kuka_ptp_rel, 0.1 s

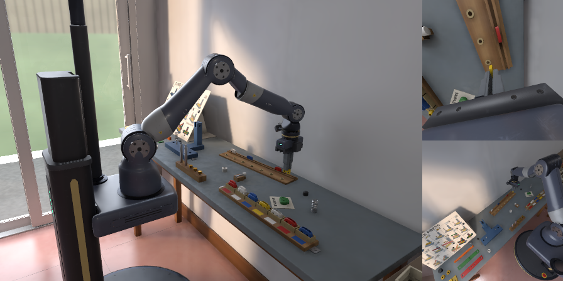R joints 18 53 61 0 66 -114, 604 -175 66, 1 0 -100, 99 10 1, 6. Torso joints 413. Base. Camera -295 -988 570, 52 79 -32, 84 -54 2

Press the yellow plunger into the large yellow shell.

PTP_REL {A1 2.07, A2 -2.44, A3 3.93, A4 -0.22, A5 -1.26, A6 -1.17}
GRIP(0.1)
